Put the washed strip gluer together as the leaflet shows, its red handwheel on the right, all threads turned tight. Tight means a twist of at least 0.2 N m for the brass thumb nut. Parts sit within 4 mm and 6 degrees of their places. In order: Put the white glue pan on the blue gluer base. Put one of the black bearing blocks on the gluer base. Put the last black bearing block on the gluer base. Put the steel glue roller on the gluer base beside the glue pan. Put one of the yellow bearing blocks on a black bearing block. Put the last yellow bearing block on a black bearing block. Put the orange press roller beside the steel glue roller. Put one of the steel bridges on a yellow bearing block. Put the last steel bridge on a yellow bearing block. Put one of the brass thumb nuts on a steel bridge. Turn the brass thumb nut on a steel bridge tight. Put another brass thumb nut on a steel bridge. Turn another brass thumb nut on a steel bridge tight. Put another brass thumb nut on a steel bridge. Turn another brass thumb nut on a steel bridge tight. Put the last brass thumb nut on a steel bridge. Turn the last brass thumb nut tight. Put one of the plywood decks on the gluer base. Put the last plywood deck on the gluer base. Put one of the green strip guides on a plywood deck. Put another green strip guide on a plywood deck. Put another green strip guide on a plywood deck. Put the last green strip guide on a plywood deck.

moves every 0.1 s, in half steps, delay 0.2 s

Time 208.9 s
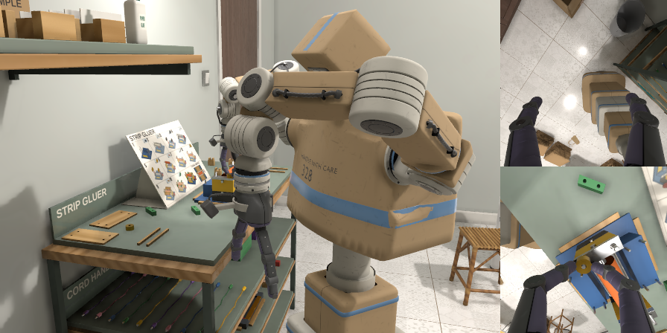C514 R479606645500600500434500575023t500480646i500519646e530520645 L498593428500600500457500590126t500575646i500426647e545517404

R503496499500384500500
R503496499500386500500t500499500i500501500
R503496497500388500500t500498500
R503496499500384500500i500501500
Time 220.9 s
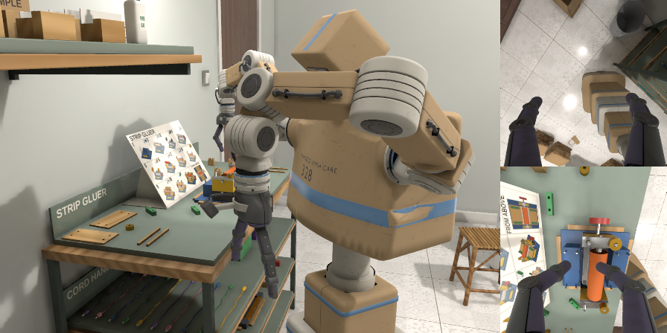C514 R475593690500600500596500471038t500472646i500527646e505510635 L498593428500600500457500590126t500575646i500426647e546517404

B494492500
B487484500
B480477500
B474470500
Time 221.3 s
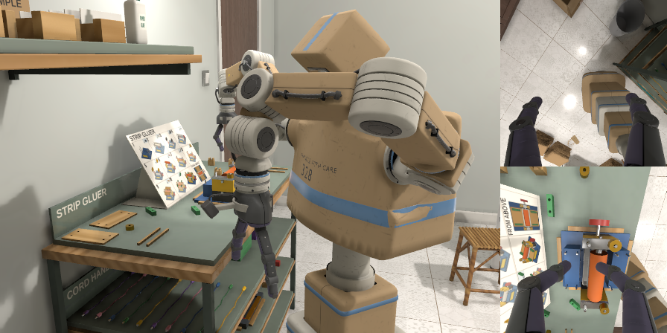C514 R476593693500600500596500471038t500472646i500527646e506511639 L499593431500600501457500590126t500575646i500426647e546517408

B470464499
B467460499
B466459499
B467461500
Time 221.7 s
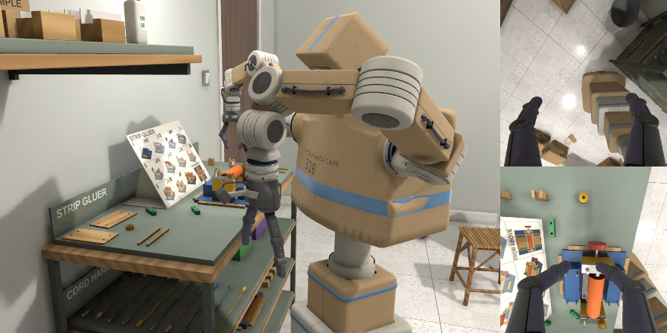C514 R481593712500600500596500470038t500472646i500527646e511510657 L504593450500600500457500591126t500575646i500426647e551517427

B469463500
B473467500
B478473499
B484480499
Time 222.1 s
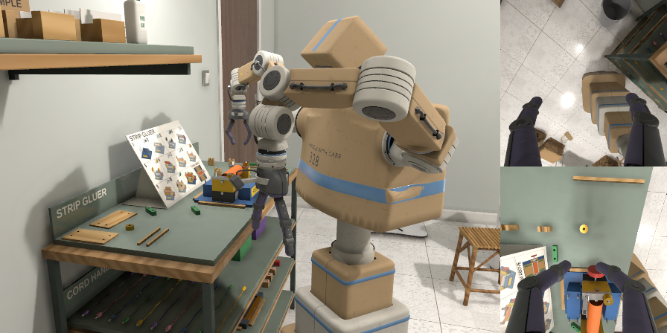C514 R486593732500600500596500470038t500472646i500527646e516510676 L509593470500600500458500591126t500575646i500426647e556517446

B491490500
hold
hold
hold
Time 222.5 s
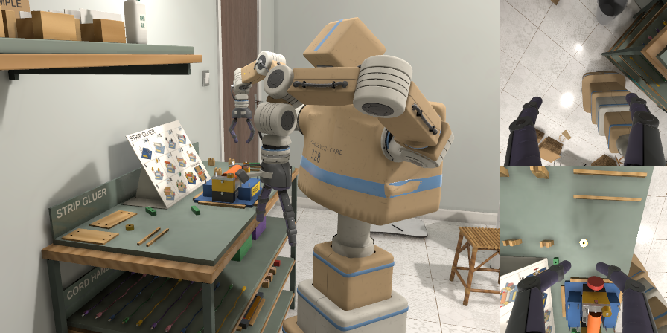C514 R488593738500600500595500470038t500472646i500527646e518510683 L511593477500600500457500591126t500575646i500426647e558518452

hold
hold
hold
hold
